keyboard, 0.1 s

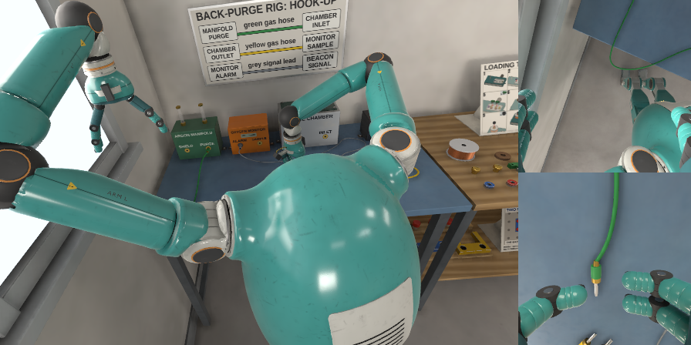R 76 640 797, 9 99 6, -56 0 83, 29, tips 0 -24 130, 12 23 130, -12 23 131. L -333 297 554, 0 100 0, 93 0 36, 126, tips 0 75 145, 12 -74 147, -12 -74 147. Base. Camera 723, -6 62 78, 99 10 0

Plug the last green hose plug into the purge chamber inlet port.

B 1 1 -1.3
